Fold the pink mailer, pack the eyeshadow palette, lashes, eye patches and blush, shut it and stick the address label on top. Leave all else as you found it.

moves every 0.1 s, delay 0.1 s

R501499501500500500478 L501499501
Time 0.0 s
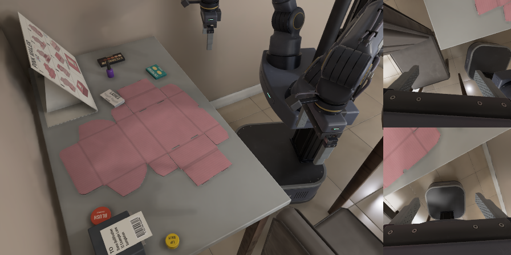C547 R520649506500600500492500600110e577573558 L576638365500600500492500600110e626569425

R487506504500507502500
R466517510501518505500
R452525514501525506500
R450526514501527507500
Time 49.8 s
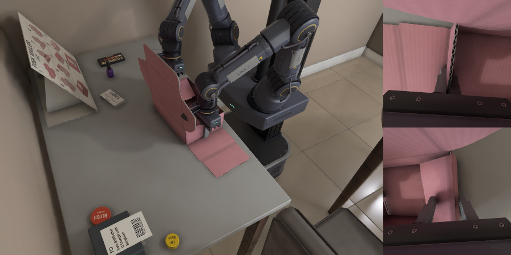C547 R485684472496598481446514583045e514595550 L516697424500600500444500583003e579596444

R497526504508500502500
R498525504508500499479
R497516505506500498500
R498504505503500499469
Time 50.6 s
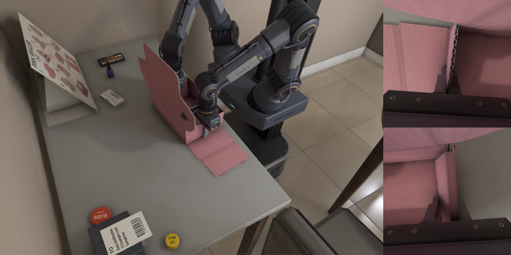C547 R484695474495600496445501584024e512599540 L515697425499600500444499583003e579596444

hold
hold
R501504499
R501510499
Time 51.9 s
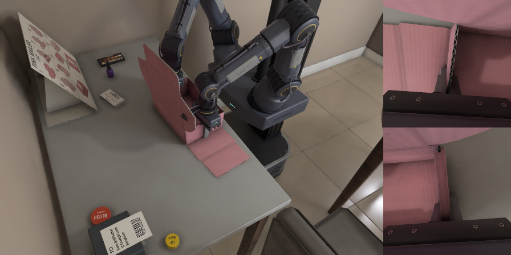C547 R483696475493600496446500584009e512599540 L516697424500600500444500583003e578596444

hold
L500500500
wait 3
R502518500 L500500500500500500527
R502510499
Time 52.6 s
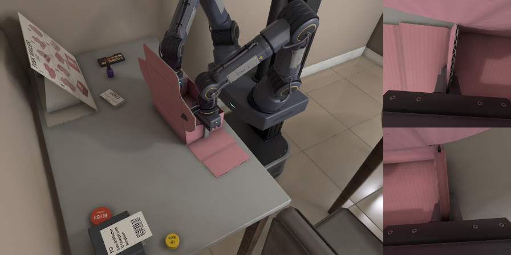C547 R483696475493600496446500584009e512599540 L516697424500600500444500583003e578596444

R502503499 L500497500
R502502499 L500482500
L501464500
R502501502 L503453499501502500500
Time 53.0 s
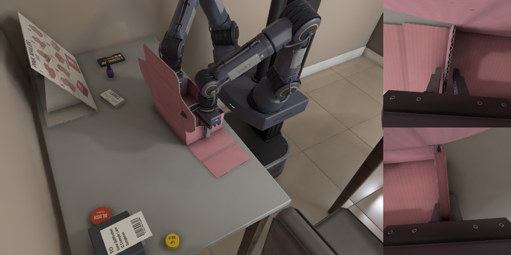C547 R483696474493600496446500584009e512599540 L516692424500600500444500583029e580596444

L506450495501504500540
L514462482501505501540
R501501501 L522478468502505501540
L527498461502505501540
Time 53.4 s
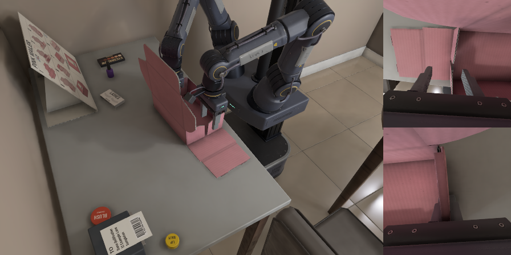C547 R483696474493600496446500584009e512599540 L520673418499600502450498586065e590594446

L528516462501505501538
L527527464501505500500
L523531469501504500500
L515521482
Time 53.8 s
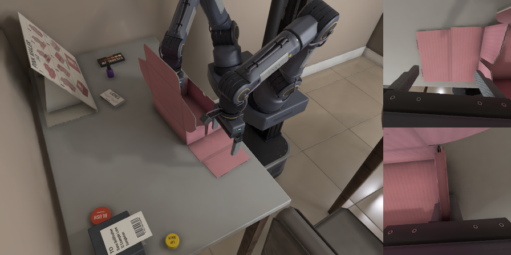C547 R483696474493600496446500584009e512599540 L531681401498600505456495590110e592595443

L505507496500501500500
L501500501
hold
L500502501
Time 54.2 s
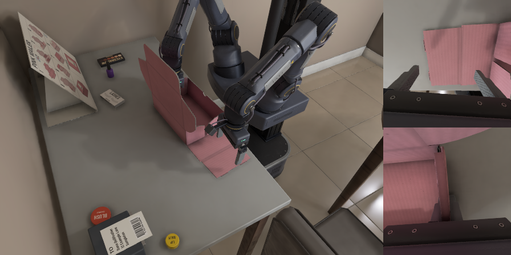C547 R483696474493600496446500584009e512599540 L534685398498600505458495591110e591595441

L500516501
L500530501
L500528501
L500517501
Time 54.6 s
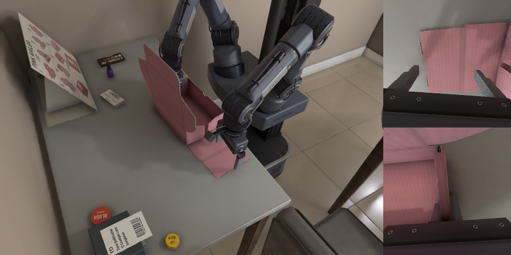C547 R483696474493600496446500584009e512599540 L534694399499600505458495591110e588596440

L500509502
L499504503
L497501505
L496500508500500502500
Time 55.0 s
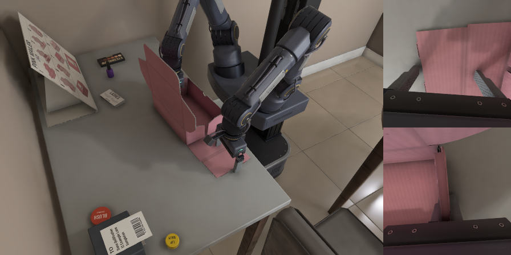C547 R483696474493600496446500584009e512599540 L533697399498600504458495590110e586597438

L496496508498500507500
L498492505495500512500
L498490505494500514500
L497489505494499515500
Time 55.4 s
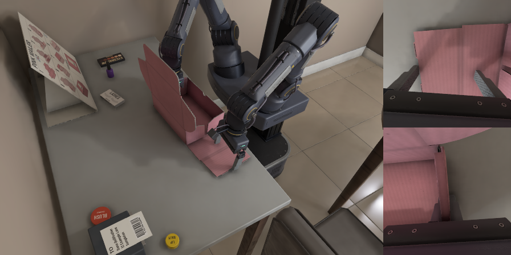C547 R483696474493600496445500584009e512599540 L533695400487599499458495590110e591596441

L495490504493497515500
L494491504494494514500
L492493503497489511500
L491493502501484507500
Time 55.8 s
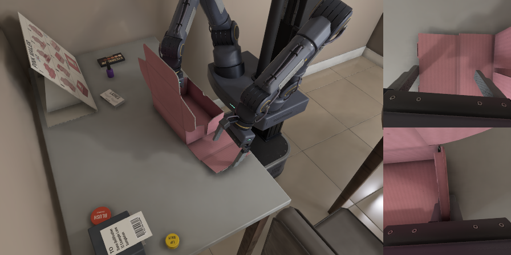C547 R483696475493600496445499584009e512599540 L531692401467594487451495587110e602593447

L491492501505485506500
L493491501508488506500
L497489503510494506500
L500487505510499506478
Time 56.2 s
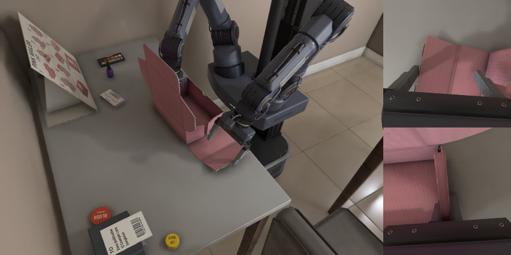C547 R483696475493600496445499584009e512599540 L528688400463592487436485575110e604593448

L500486507509504503500
L499487509507507498460
L499493512505510494460
L500500513504512493460
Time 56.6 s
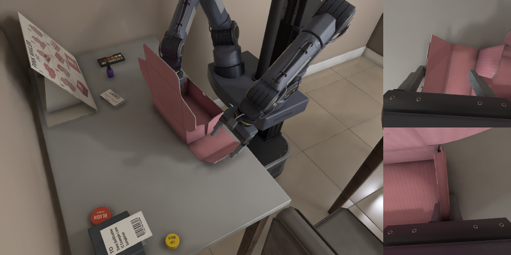C547 R483696475493600496445499584009e512599540 L529683402462593499441476577081e605593448

L500502509502508495460
L500500504501503498460
L500499502501501500460
L500500502500500500470
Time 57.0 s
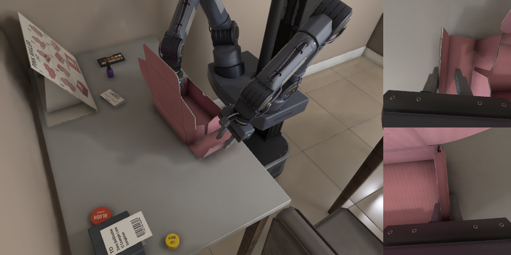C547 R483696475493600496446500584009e512599540 L529683404468595505447478582023e602593447

hold
hold
L500499501
L499497502
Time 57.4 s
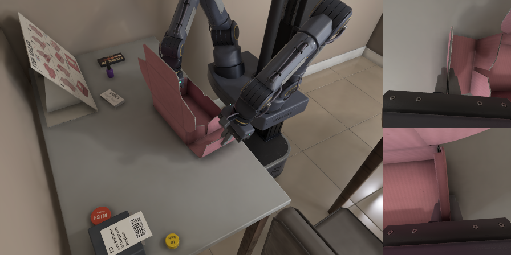C547 R483696474493600496446500584009e512599540 L529683404468595505447478582002e602593446

L497486506497500498500
L493473512494500496500
L489470518491500494500
L487473522489500493500
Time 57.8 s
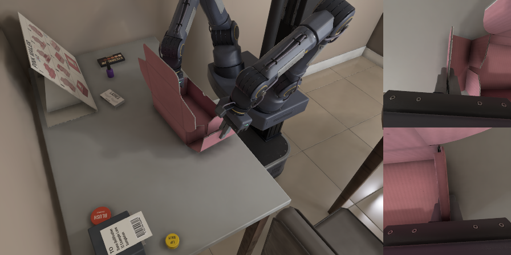C547 R483696474493600496446500584009e512599540 L527676408472596499446486583002e604593448

L484477527488501492500
L481482529487501492500
L480488532486500491500
L481492529488500492518
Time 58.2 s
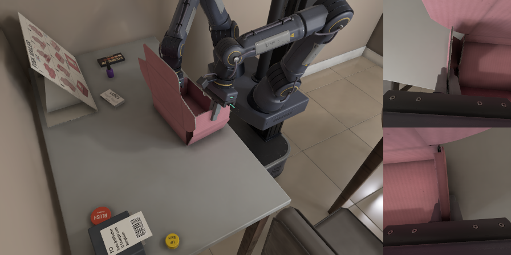C547 R483696474493600496446500584009e512599540 L520667419485597479446509583002e603593449

L491492515
L503491496503501502500
L515486479510500504500
L523483468514500503500
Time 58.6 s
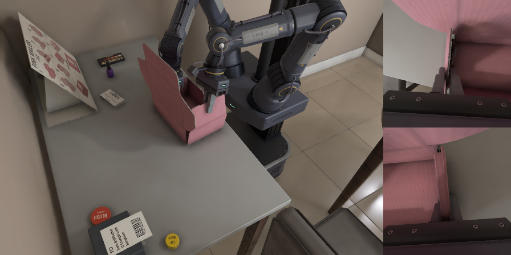C547 R483696474494600496445500584009e512599540 L519663420488597478446512583020e601592449

L527487461514500502500
L528494458511500502500
L530502456508500501500
L528507459505500500500
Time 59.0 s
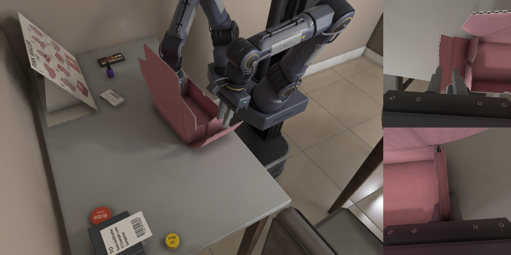C547 R483696474493600496446500584009e512599540 L531660401485599495446496584020e604593448

L517505475
hold
L501499501
hold
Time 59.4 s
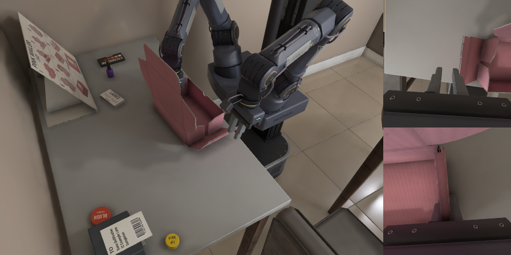C547 R483696474493600496446500584009e512599540 L535662395485599497446494584020e603593447

hold
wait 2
L499500501
hold
hold
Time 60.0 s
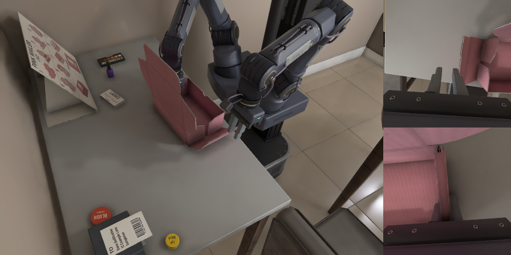C547 R483696474493600496446500584009e512599540 L535662395485599497446495584020e602593447

hold
L500517502503500501500
L499532504505500503515
L493522513506500504500
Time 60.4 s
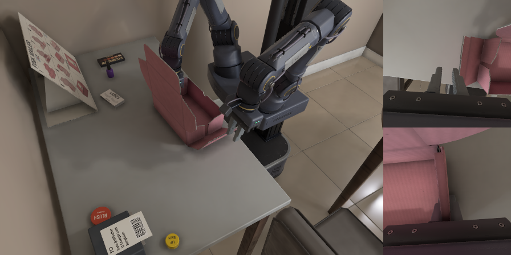C547 R483696474493600496446500584009e512599540 L535667395484599500446492584020e602593447

L486504522507500505530
L485499525508500505500
L486502524508500506540
L484509525509500506534
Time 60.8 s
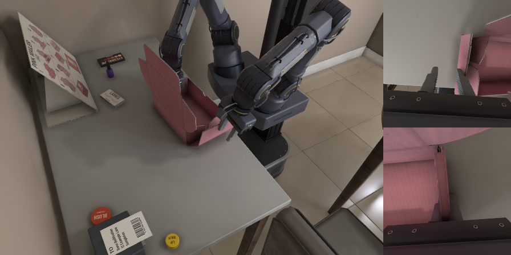C547 R483696474493600496445500584009e512599540 L529670403477597510447479582042e601594446

L481516530511500507500
L481517530512500508500
L482518529512500508500
L484514526507500505500
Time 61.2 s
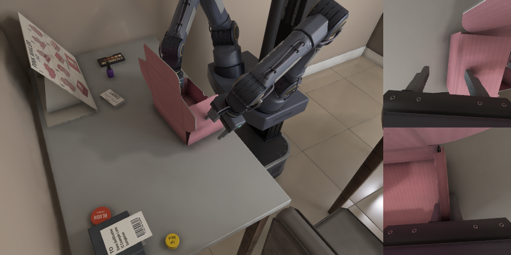C547 R483696474493600496446500584009e512599540 L521677416467590527450459577070e599594445

L485507524501500501490
L487503522495500497500
L489501519491500495481
L494502512488500492500
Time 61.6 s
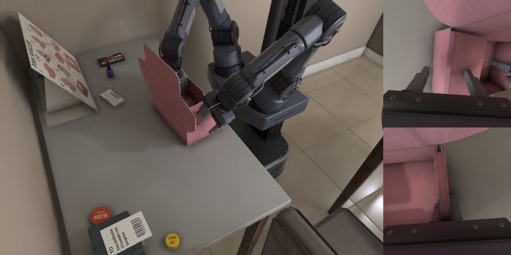C547 R483696474493600496445500584009e512599540 L515680426466590526450459576067e597594444

L498506505486500490485
L501511500484500489500
L502515497485501490500
L502519497488501492500
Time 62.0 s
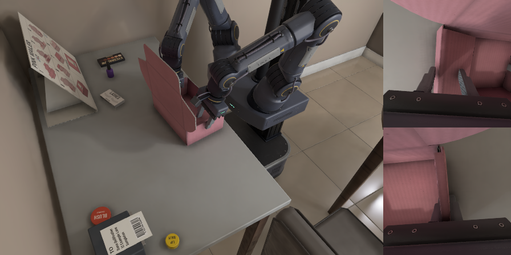C547 R483696474493600496445500584009e512599540 L514683427480598506446483583045e594593446

L503523497491500494500
L503525497495500494500
L503525497498500493479
L503516496499500494500
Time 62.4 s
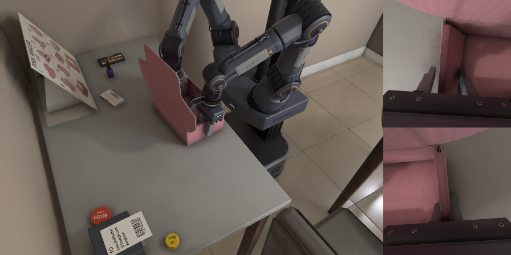C547 R483696474493600496446500584009e512599540 L515693426490599496446498584045e587594445

L503504496500500497469
L503498497
L503497498
L503498497500500499490
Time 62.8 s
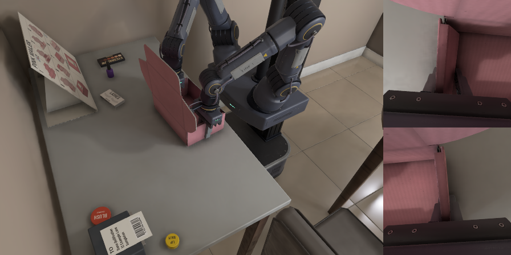C547 R484696474494600495446501584009e512599540 L515695425493600497446499584024e583595444

L500499500499500499491
L500499501499500499492
L501499501499500500492
L501499501499500500480
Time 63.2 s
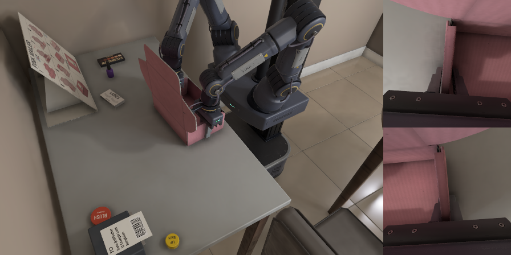C547 R483696474494600496445500584009e512599540 L516695424494600497446499584020e583595444

hold
L499499502
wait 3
L499505502
L500510502
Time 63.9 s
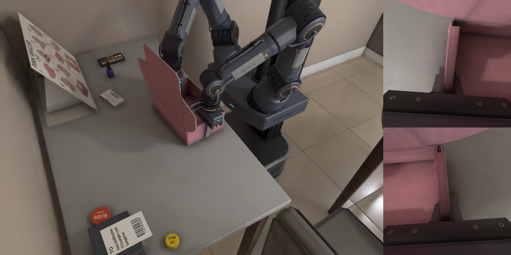C547 R483696474493600496445500584009e512599540 L516695424494600496446500584009e583595444

L500514502
L500518502
L500520502
L500520502
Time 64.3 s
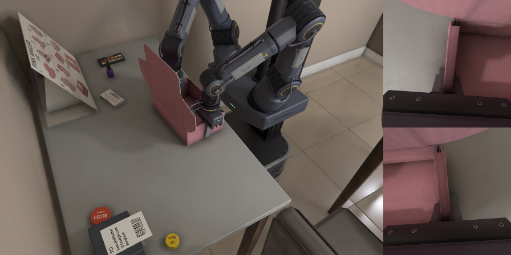C547 R483696474493600496445500584009e512599540 L516695424494600496445501584009e583595444

L500520502
hold
hold
hold
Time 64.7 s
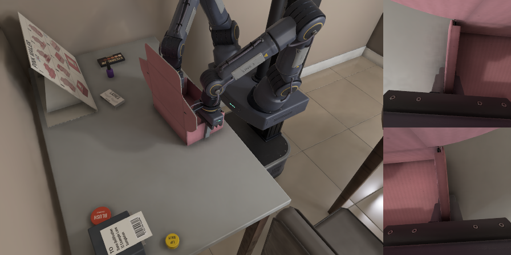C547 R483696474493600496445500584009e512599540 L516696424493600495445501584009e583595444

hold
R501500500500500499521 L500509502501500499521
R501499500 L500501502
L500499503
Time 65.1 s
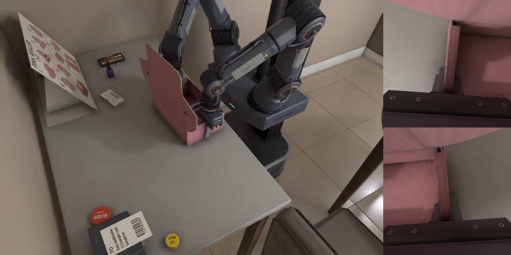C547 R483696474494600496445500584017e512599540 L516696424493600495445501584009e583595444

R500495501 L500495502
R501476502 L501475501
R501456501500500500540 L501454501501500500540
R501447500500500500540 L501444501500500500540
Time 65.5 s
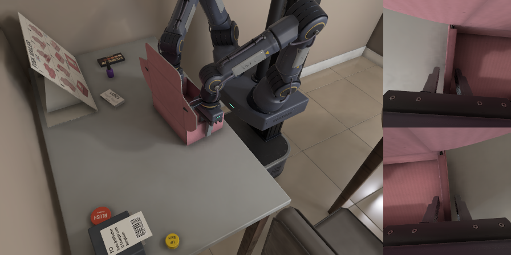C547 R483689474494600496446500584037e513598542 L515689424494600496446500584037e585595445

R499451503500500500540 L504448499500501500540
R489465516500500501530 L516463487500505499530
R478482529499501502500 L528482472500509499500
R466495537499501502500 L527493455501511499500
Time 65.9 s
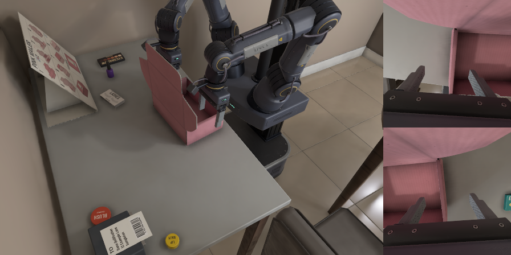C547 R480671479493600496446500584088e516595549 L520670420494600496450500587089e594593447

R459501541498501503500 L520497443501512499500
R457505541498501503500 L515499440500512499500
R457504541499501503500 L513498439499511499500
R457504541499501503500 L502498443499511499500
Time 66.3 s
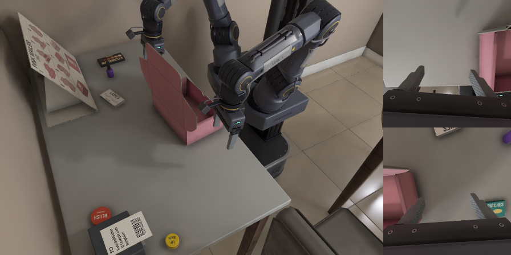C547 R462671497489599493447500585088e514594561 L529668395495600499466500594089e594594444

R457504541498500503500 L490499451500512499500
R456504542498501503500 L491500471500508500500
R457503541499501503500
R457503542499501503500
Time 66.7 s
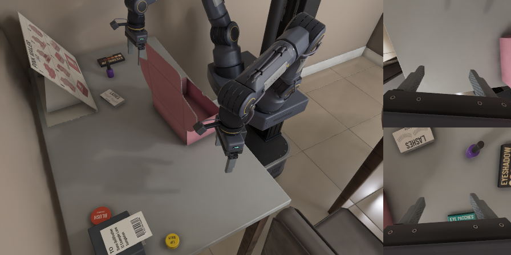C547 R443673515485598491448500585088e512595567 L526668377496600500479499598089e582600435

R456504542498501503500
R457504540498501503500
R456504541498501504500
R456504537498501504500
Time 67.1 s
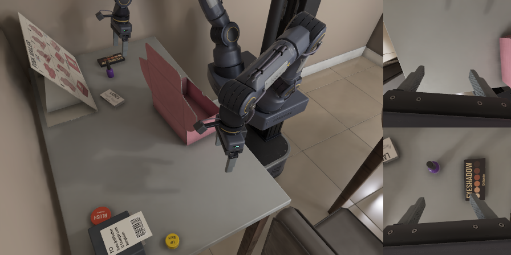C547 R423675533481598488449500586088e505598570 L526668378495600499479500598089e582600435

R456503533499501503500
R473502520
hold
hold
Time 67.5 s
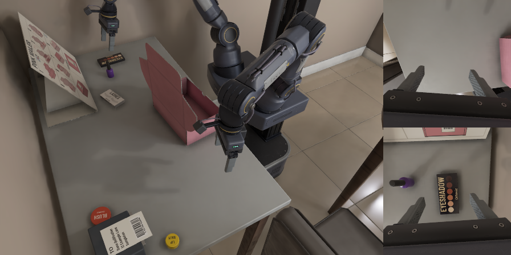C547 R408677545478597487449500586088e496604571 L526668378495600499479500598089e583600435

hold
hold
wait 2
L501499499
hold
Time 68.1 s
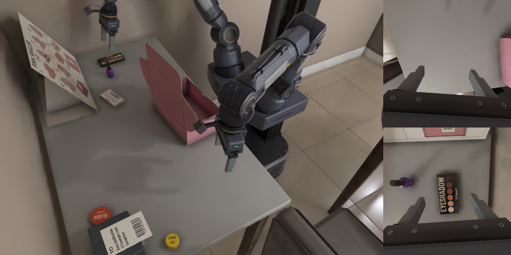C547 R409676544478597487450500586088e496604571 L526668378495600499479500598089e582600435

hold
hold
R500517500
R499534500
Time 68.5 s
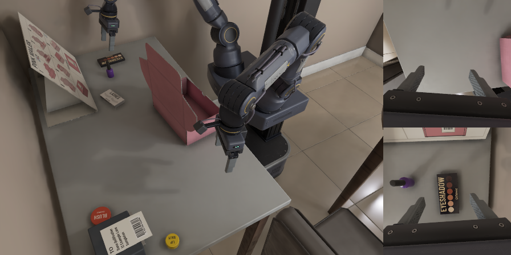C547 R409677544478597487450500586088e496604571 L526668378495600499479500598089e582600435

R499541500
R500539500499500501460
R501526501499500501460
R501513501500500500460
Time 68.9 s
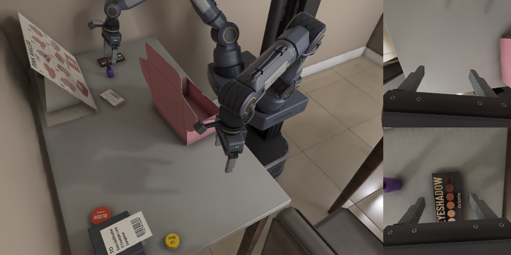C547 R408695544478597487450500586088e492607570 L526668378495600499479500598089e582600435

R501504500
hold
R501499500500500500467
hold
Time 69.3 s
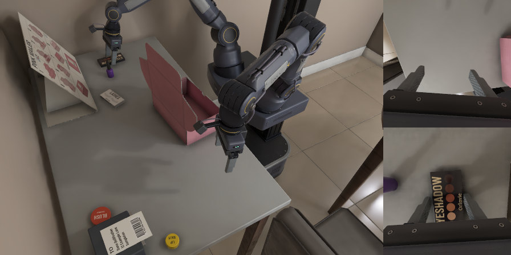C547 R408697544478597487450500586058e491608570 L526668378495600499479500598089e582600435

R500497500
R501491500
R505472500
R510454499
